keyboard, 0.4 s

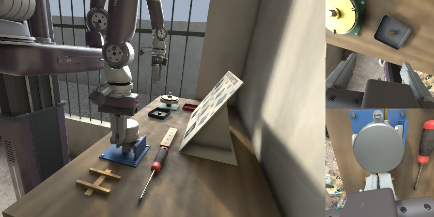R -106 236 431, 0 100 0, 99 0 -12, 8. L -20 143 884, 1 100 0, -13 0 -99, 90. Base. Camera 325, 3 32 95, 100 -9 0

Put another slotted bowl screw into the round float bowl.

R> a3 r3 w1 e21 x8
